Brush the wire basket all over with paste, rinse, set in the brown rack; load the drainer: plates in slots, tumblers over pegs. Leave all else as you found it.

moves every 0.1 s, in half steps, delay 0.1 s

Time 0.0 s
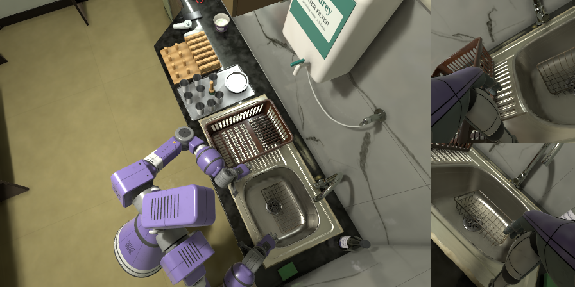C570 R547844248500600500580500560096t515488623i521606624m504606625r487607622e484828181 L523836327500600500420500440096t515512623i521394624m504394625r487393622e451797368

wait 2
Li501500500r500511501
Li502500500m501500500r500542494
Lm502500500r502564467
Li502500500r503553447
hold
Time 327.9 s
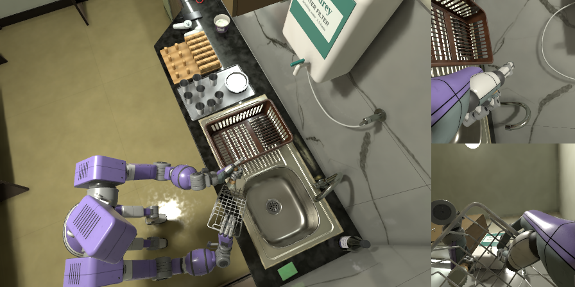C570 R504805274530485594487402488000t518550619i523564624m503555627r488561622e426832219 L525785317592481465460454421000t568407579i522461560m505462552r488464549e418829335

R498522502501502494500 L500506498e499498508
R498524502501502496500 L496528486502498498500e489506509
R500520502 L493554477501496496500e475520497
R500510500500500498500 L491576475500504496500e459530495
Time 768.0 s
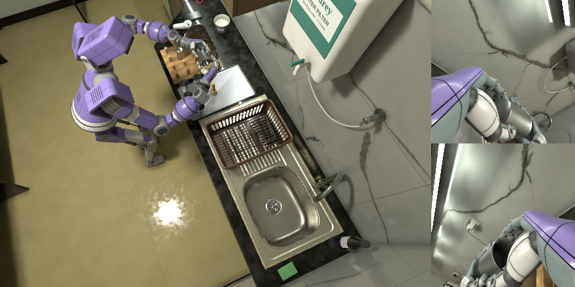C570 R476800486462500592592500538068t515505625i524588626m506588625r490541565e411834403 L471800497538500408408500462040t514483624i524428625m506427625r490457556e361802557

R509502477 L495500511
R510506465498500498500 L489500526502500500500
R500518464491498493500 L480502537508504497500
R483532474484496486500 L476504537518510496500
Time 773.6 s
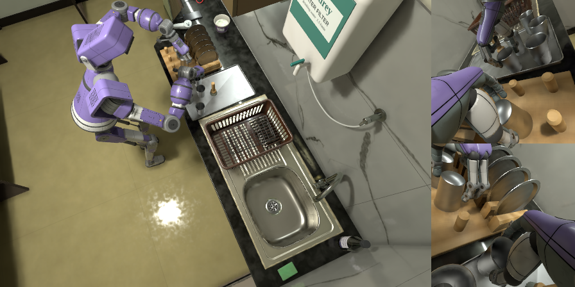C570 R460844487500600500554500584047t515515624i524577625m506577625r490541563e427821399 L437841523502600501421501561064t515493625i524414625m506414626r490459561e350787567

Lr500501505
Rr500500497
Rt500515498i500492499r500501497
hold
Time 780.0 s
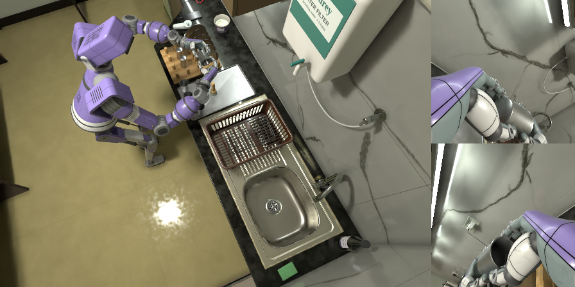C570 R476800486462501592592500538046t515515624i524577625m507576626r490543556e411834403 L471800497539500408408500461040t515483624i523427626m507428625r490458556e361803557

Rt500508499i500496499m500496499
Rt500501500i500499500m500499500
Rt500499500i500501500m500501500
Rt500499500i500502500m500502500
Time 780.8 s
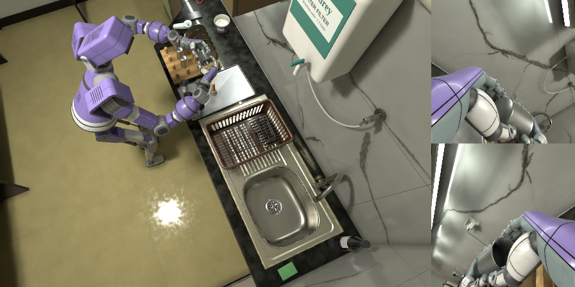C570 R476800486462500592592500538056t515510624i524582625m507581626r490543556e411834403 L471800497539500408408500461040t515483624i523427626m507428625r490458556e361803557

Rt500495500r500497507
Rr500499506
hold
Rr500500503
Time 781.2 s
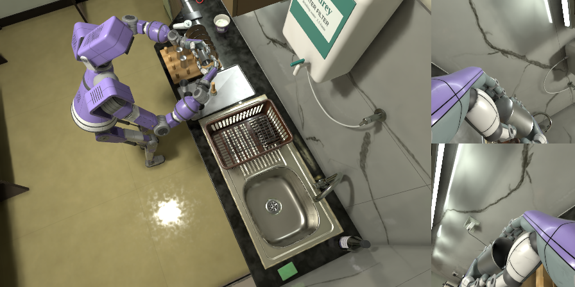C570 R476800486462500592592500538068t515505624i524588625m507588626r490540564e411834403 L471800497539500408408500461040t515483624i523427626m507428625r490458556e361803557

hold
hold
R501500496
R505500489 L498500502
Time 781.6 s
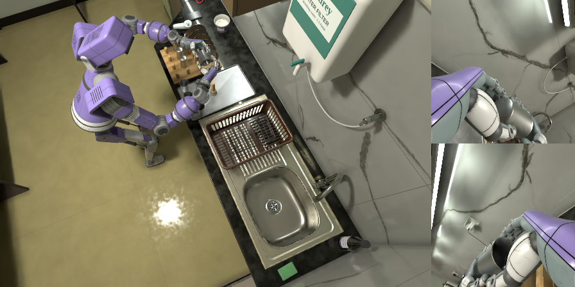C570 R476800486462500592592500538068t515505624i524588625m507588626r490540566e412834403 L471800497539500408408500461040t515483624i523427626m507428625r490458556e361803557

R507500477 L495500511
R510500463498498498500 L489500526502502500500
R497502458493498493500 L483500538508506497500
R477502462484496486500 L479500541518510496500
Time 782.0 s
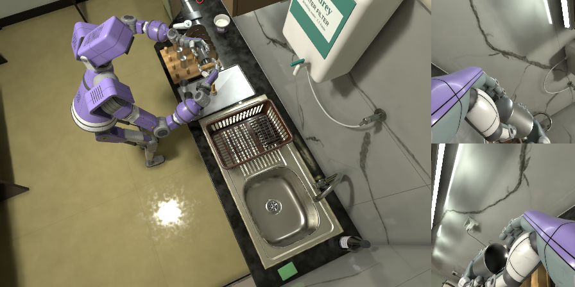C570 R477800479461503592592499539068t515505624i524588625m507588626r490540566e412834398 L469800502537502407407502463040t515483624i523427626m507428625r490458556e357804558

R462506472478492483500 L480502535527514493500
R463508480475490479500 L481502527531516492500
R470510486475488477500 L482508520533518492500
R476512487475486477500 L482506514535518492500
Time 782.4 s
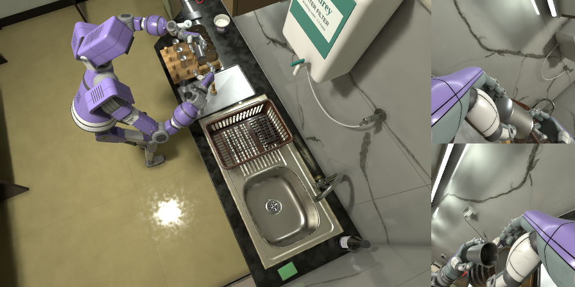C570 R469802474457526587589493546068t515505624i524588625m507588626r490540566e412832389 L465802508527521406404514476040t515483624i523427626m507428625r490458556e355801560

R482514488475486477500 L481510510535518492500
R486514488477486475500 L481512506535518492500
R493516489477488475500 L482512502533518492500
R495518493475486477500 L482514498535516494500
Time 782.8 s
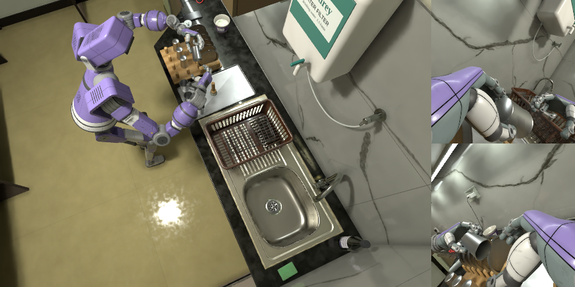C570 R466807471456549576582486556068t515505624i524588625m507588626r490540566e416828384 L460805510516544412403525494040t515483624i523427626m507428625r490458556e356798562

R497516494477486477500e520482496 L481514494535516494500
R499518494477486477500e518484498 L481516494534518494500
R499518494477488477500 L481516492534518496500
R501520496475488477500 L483516490536516496500
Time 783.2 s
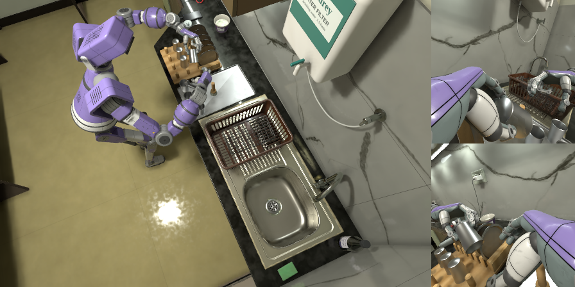C570 R466811470459568561573484567068t515505624i524588625m507588626r490540566e420824383 L456810509508565424405528514040t515483624i523427626m507428625r490458556e357794563

R501520496475486477500 L483516490536516496500
R501522496475486477500 L483516490536516496500e505470507
R502524498475488477500 L480518488536516496500
R500524498475488477500 L480518488536516496500
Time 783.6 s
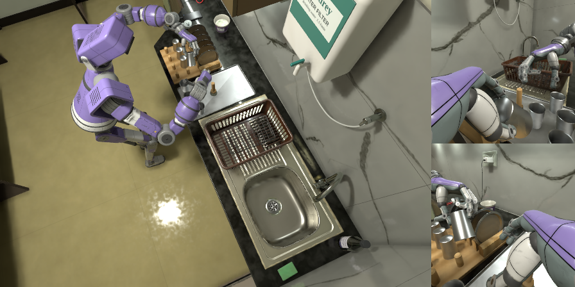C570 R466817468468584543563486576068t515505624i524588625m507588626r490540566e424820383 L451814508503583444409525532040t515483624i523427626m507428625r490458556e358788564

R500522500475488475500 L483516490536516498500
R500524500475488475500 L485516490538516497500
R500526502475488477500 L485518490538514497500t502485498i500508498m499507498r500499499
R496528502475490477500 L483518492536514498500
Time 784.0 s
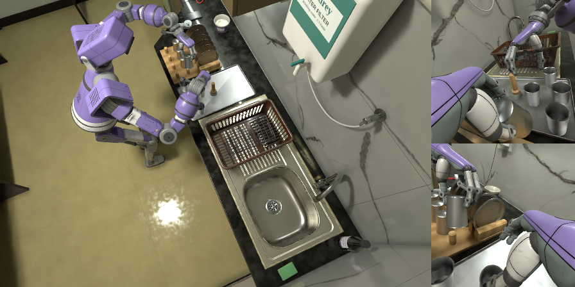C570 R467823467481595523554491584068t515505624i524588625m507588626r490540566e427817383 L448819506500595469414516548040t515483624i524427626m506428625r490457556e360784564

R494526503475492477500 L483516494536514498500
R494526503475492477500 L485516496536514500500
R494522503477492481500 L488514497532512500500
R496516502484494486500 L492508499522508499500
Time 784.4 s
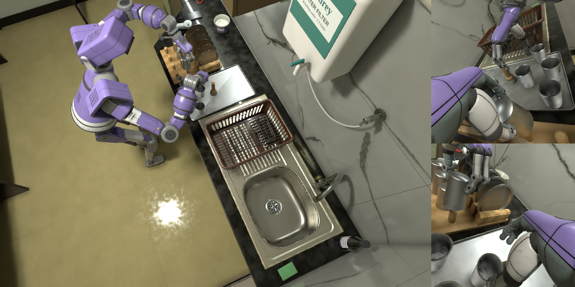C570 R466828467496600504547498588068t515505624i524588625m507588626r490540566e428815385 L444822507500600494419503559040t516483625i524427625m506429625r490457555e363780564

R496510502491496491500 L496504499514504498500
L498502500506502499500
hold
L500500500
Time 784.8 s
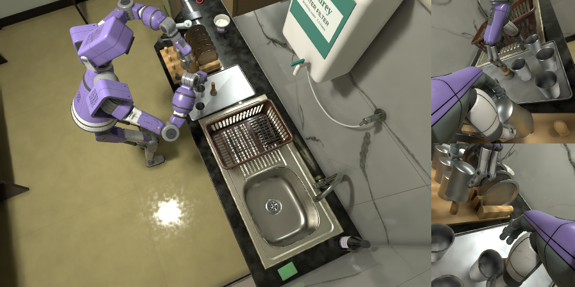C570 R466830467500600500546500589068t515505624i524588625m507588626r490540566e429815385 L444823507500600500421500561040t516483625i524427625m506429625r490457555e364780563

hold
R500506500 L500506500
R502514500 L502518500500500498500
R502526498 L504536500502500498500e500510498
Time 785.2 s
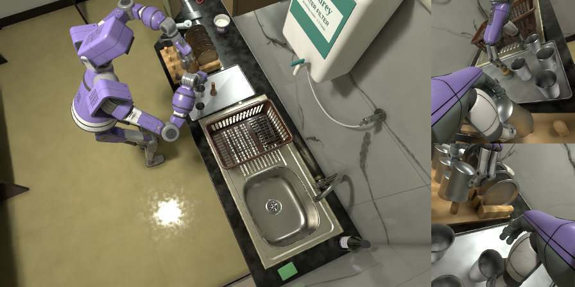C570 R466831467500600500546500589068t515505624i524588625m507588626r490540566e428815385 L444825507501600500420500561040t516483625i524427625m506429625r490457555e364781563

R502540498 L504554500502500498500e500516496
R502548500 L504560500
R500548500 L500558500
R500536500 L500544500
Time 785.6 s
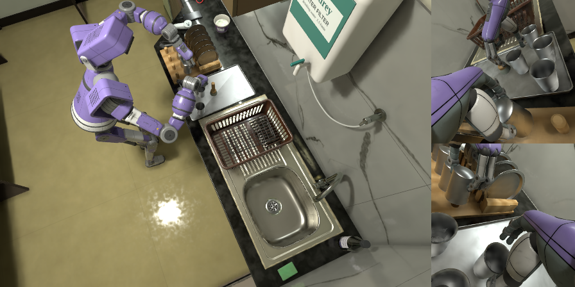C570 R466841467500600500546500589068t515505624i524588625m507588626r490540566e425819383 L445837507501600501420501561040t516483625i524427625m506429625r490457555e363785562

R500522500 L500528498
R500512500 L500514498
L500504500
hold
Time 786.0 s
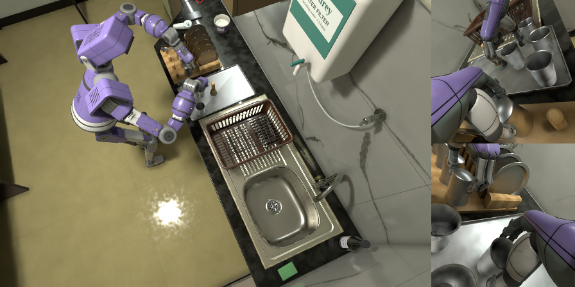C570 R466844467500600500546500589068t515505624i524588625m507588626r490540566e424820383 L445841507502600501421501561040t516483625i524427625m506429625r490457555e363787562

R500500500
hold
Rt500506500i499494500m500494500 Lt500492499i499504499m500503499
Rt500511500i499488500m500489500 Lt499500500i500501500m500501500
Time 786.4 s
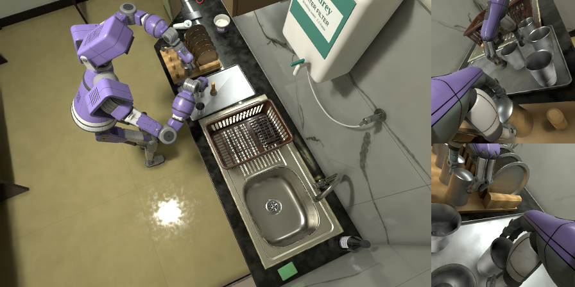C570 R466844467500600500546500589066t515506624i524587625m507587626r490540566e424820383 L445841507502600501420501561040t516483625i524427625m506428625r490457555e363787562

Rt500512500i500488500m500488500 Lt500501500i500499500m500499500
Rt500511500i500489500m500489500 Lt500501500i500498500m500498500
Rt500498500i500501500 Lt500501500i500497500m500497500
Rt500502500i499499500m500498499 Lt500502500i500497500m500497500
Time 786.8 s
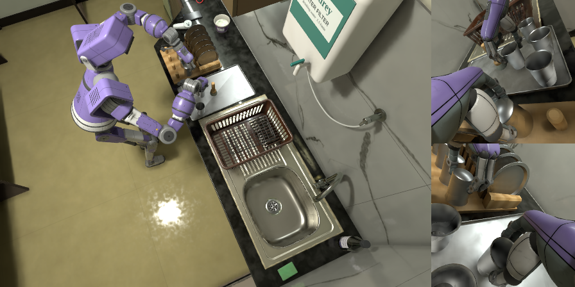C570 R466844467500600500546500589048t515513625i524577626m507576626r490540566e424820383 L445841507502600501420501561044t515485625i524425625m506426626r490457555e363787562

Rt501509499i499497499m499497498r500501498 Lt500507500i500491500m500490500r500502504
Rt501517498i499493499m499496498r500500497 Lt500509500i500489500m500488500r500503506
Rm500495498 Lt500506500r500502508
Rt500516498i500492499m500492498r500500497
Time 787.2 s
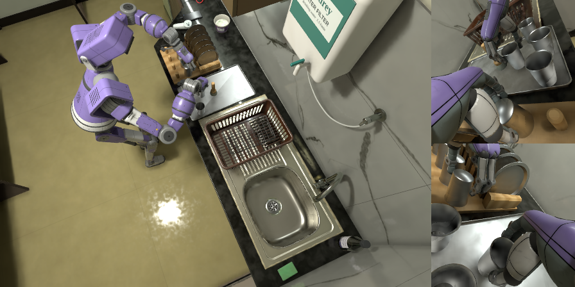C570 R466844467500600500546500589047t515514624i523577625m506577625r490540563e424820383 L445840507502600501420501561063t515493625i524415626m506415626r490459561e363787562

Ri500491499r500500497 Lr500500505
hold
Ri499492499r500500497
hold
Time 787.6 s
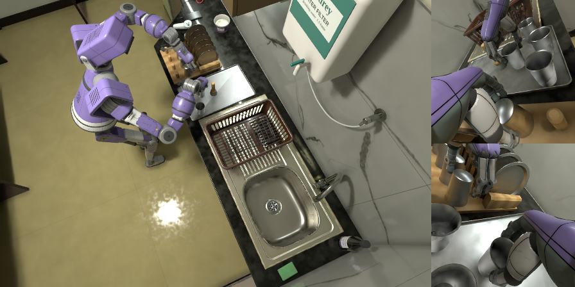C570 R466844467500600500546500589047t515514624i524576625m506576625r490540560e424820383 L445840507502600501420501561065t515493625i524413626m506414626r490459566e363787562

L500496500
Rr500501498 L500488500
R500492500 L500468500
R500476500 L500446500498500498500
